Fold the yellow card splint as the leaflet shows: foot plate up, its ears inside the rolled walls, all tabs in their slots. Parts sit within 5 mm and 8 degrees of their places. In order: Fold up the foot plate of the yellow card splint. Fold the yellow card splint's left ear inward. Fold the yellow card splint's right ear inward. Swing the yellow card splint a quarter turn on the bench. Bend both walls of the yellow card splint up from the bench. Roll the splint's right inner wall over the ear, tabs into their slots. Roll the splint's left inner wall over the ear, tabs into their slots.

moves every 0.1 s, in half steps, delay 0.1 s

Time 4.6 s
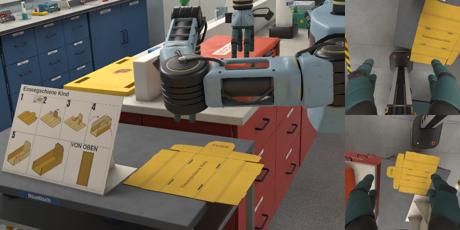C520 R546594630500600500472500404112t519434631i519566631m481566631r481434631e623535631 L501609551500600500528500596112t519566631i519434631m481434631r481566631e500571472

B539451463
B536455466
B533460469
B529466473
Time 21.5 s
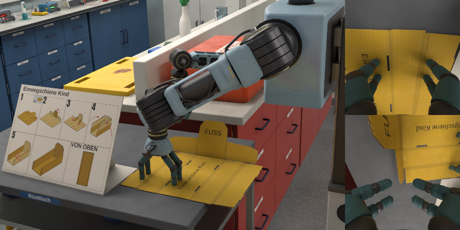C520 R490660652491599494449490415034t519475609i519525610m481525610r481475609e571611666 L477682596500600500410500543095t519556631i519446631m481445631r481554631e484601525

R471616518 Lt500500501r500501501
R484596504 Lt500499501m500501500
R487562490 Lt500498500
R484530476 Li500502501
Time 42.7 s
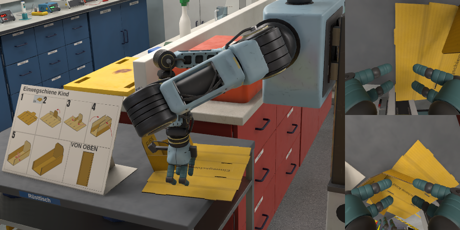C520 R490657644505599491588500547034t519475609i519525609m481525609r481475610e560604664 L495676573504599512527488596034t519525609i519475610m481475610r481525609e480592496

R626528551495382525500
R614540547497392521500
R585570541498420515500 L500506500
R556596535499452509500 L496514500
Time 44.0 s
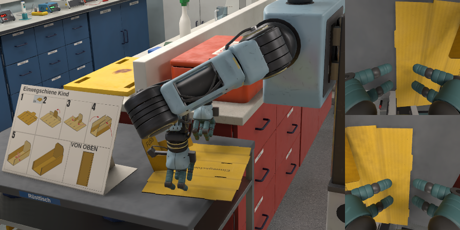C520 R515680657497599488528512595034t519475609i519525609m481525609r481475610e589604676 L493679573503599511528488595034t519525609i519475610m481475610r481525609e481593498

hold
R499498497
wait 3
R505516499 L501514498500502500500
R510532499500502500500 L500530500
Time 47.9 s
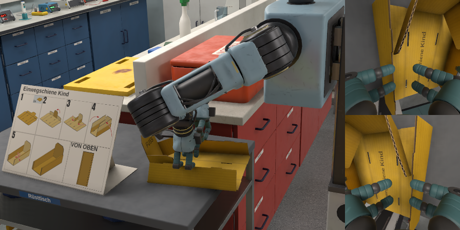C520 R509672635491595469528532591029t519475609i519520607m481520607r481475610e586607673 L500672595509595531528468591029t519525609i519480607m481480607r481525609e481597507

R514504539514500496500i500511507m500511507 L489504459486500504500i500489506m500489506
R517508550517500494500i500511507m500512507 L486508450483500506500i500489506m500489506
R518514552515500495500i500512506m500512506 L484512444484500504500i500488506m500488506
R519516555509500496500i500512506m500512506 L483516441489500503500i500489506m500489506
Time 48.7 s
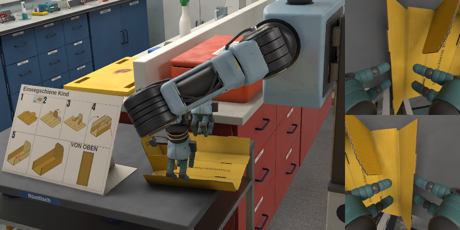C520 R513674651494597477529523593039t519475609i519530614m481530614r481475610e590604677 L495673580507597522529477593039t519525609i519470614m481469614r481525609e480593498

R511560481497500501500i500496496m500496496 L518562506503500499500i500505496m500505495
R501564454507500500500i500495496m500496496 L529564533494500503500
R497554442516500496500i500497497 L533552550485500505500m500502498
R494536443519500495500m500499499 L532534549482498508500i500501499m500501499
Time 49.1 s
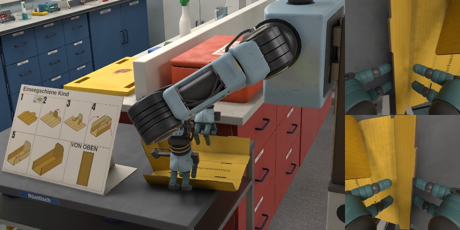C520 R515683648493597477528524593035t519475609i519526611m481526610r481475610e591606675 L498683580507597523529476593035t519525609i519474610m481474610r481525609e482597498

R497518459516500496500 L524516535485498505500
R501506475
hold
L503500502
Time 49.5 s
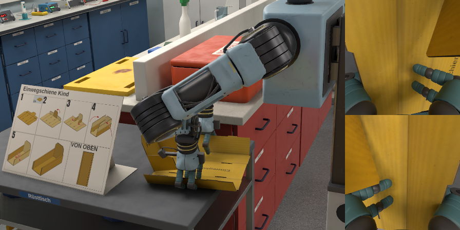C520 R514686642496599485529516594034t519475609i519525610m481526610r481475610e587610672 L501686586505599515528484595034t519525609i519474610m481475610r481525609e483601509

hold
L502500501i500501499
R503496490497500501500m500499499 L503496506
R508488479i500499499 L505488515503500499500
R510480471495500501500 L508480521505500499500m500501499
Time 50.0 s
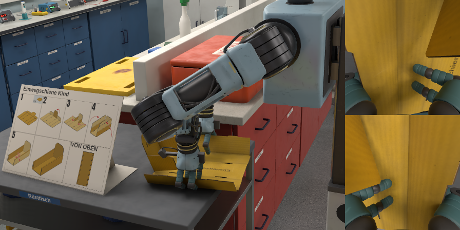C520 R514686642496599485529516594035t519475609i519526610m481526610r481475610e587610672 L501686586505599515528484595034t519525609i519474610m481474610r481525609e483601509

R507474469492500502500m500498499 L509472524508502498500i500502499
R501468470488500505500i500498499 L509466524514502496500m500502499
R497462473485500505500 L508460521516500496500
R495458474483498506500 L509456524517500494500e491484488
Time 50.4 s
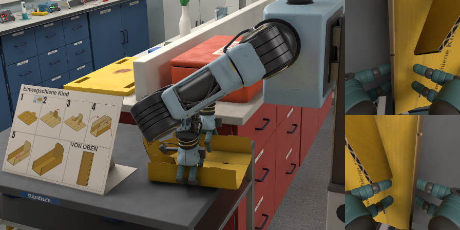C520 R515682638494598481529519594035t519475609i519526610m481526610r481475610e588609673 L502682589506598518529481594034t519525609i519474610m481474610r481525609e482600509

R494454471481498505500i500497498 L508454526519500495500
R493456465480498507500m500497498 L511454532520500493500m500504497
R490456457478498506500i500495496 L512456539522500494500i500503498
R488464449475498506500 L515462546525500494500m500505495
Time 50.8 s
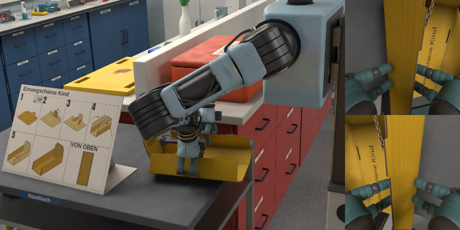C520 R514675635491596473528529592036t519475609i519527611m481526610r481475610e590607674 L503675592508596527528471592034t519525609i519474610m481472612r481525609e481598507

R487472443473498507500 L515470553526498492500m500505496
R493484461i500497498 L511482537520498493500m500503498
R503498495490498501500i500499500 L500494504511498497500i500499501
R510506527499498497500i500500501m500502502 L489506471502500501500i500497503m500500501
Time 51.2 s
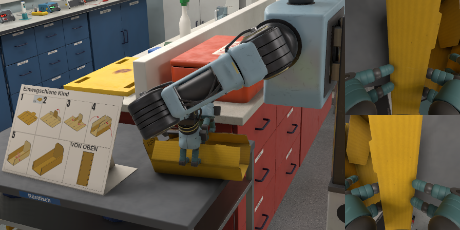C520 R512669629488592462527540588032t519475609i519523606m481522607r481475610e590607674 L505669599512592538527460588030t519525609i519478606m481478606r481525609e481598506

R514510550505500496500i500501502m500503503 L481510449494500503500m500500502
R510506562508500498500i500501503 L478506438491500504500i500497503m500499502
R504502568511500497500 L475502436489500503500i500498502m500500502
R497486563 L471486443i500499501m500499502
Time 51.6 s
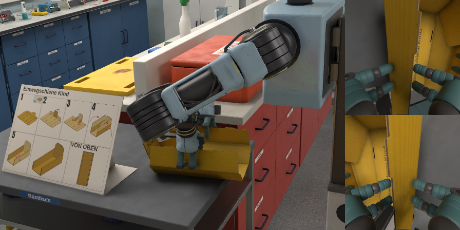C520 R513670635489592463527539588033t519475609i519524608m481524609r481475610e592605676 L502670593511592537527462588033t519525609i519476609m481477608r481525609e481597501

R490462557501500498500i500501501 L464462455500500500500
R485446561491500504500i500501500 L454446456511500497500i500500499
R485444572480500507500 L443446448520500493500m500499500
R476470584473500510500 L423470445526500492500
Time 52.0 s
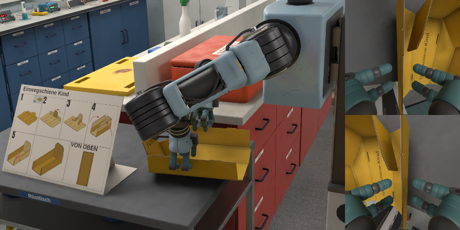C520 R512666645490593464527537589033t519475609i519524610m481525609r481475610e592602678 L497666585511593536527463589034t519525609i519475610m481476610r481525609e481592492

R458508587472500509500 L402508454527500493500
R441546572474500508500 L396544476527500493500
R432570544477500507500 L403570503525500494500
R443568518482500508500 L428568516519498495500e499534530
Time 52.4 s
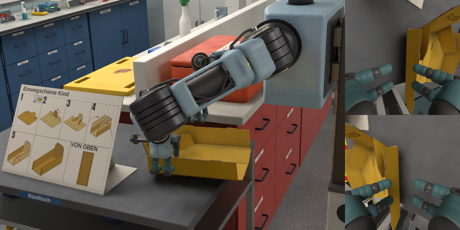C520 R506665658486586450525552582034t519475609i519525609m481525609r481475610e589603677 L483665578515586549525449582034t519525609i519475609m481475610r481525609e485589481

R466546503 L459546515513498498500e496524526
R487522499496502502500 Le498510515
hold
hold
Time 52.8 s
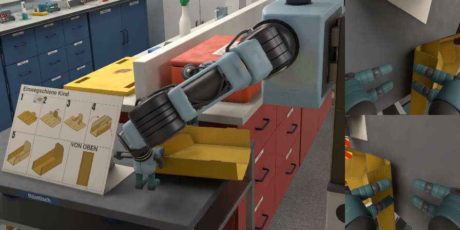C520 R499673661484581443523559577034t519475609i519525609m481525609r481475610e579607672 L474673580517581556523441578034t519525609i519475609m481475610r481525609e485593484

hold
R501508482491500504500 L511508516509500496500
R501512466483498506500 L525512533519500495500
R497508447473498510500 L531508553528500491500
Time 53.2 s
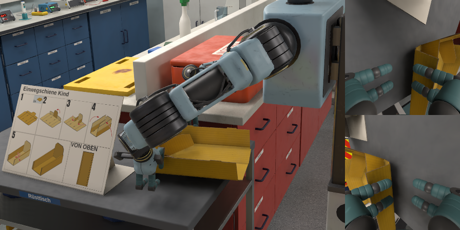C520 R499674660483580443524560577034t519475609i519525609m481525609r481475610e579607672 L474674581517580557523441577034t519525609i519475609m481475610r481525609e485593485

R491496437469500509500 L530498564533500492500
R487490432466500510500 L527490569534498490500
R482486432469500509500 L526486571531498491500
R483486434474500508500 L524486570522498494500
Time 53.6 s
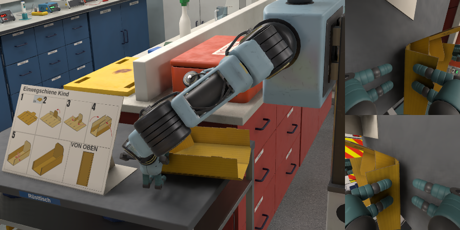C520 R497674651479569430520573566034t519475609i519525609m481525609r481475610e578611669 L479674590521569569520428566034t519525609i519475609m481475610r481525609e487600488

R484486440483500506500 L521490566
R486488450t500500501 L520496556499500502500t500501501r500501501
R490490457500500500500 L516502544491500504500
R492492463506500497500 L512510530484500504500r500501502
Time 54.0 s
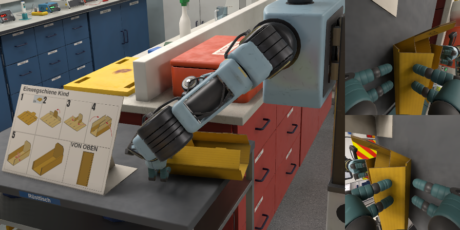C520 R494671641477559423517580557033t519475609i519525609m481525609r481475609e577614666 L482672601522562575518422559033t519524609i519475609m481475610r481524609e487604494

R493496465512500495500t500499501 L508514521483500506500
R491500464516500496500 L505514512t500501501
R491506464519500495500
R492514467520500493500t500498501
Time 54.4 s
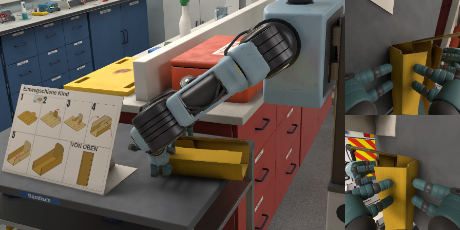C520 R493671636478564426518577561033t519476609i519525609m481525609r481475610e578613666 L483673606521568570520427565034t519525609i519475609m481475610r481525609e484601500

R493518473520500493500 L501504498497500501500
R495514481 L501504498
R497510489508500498500
hold
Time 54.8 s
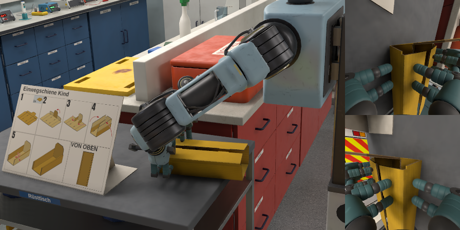C520 R492673631480572433521570569034t519475610i519525609m481525609r481475610e576613666 L483674606521569570520427566035t519526610i519475609m481475610r481525610e484601500

R501504498503500499500
hold
R502502501 Lt500499500
R499504495505500499500i500495500m500495500
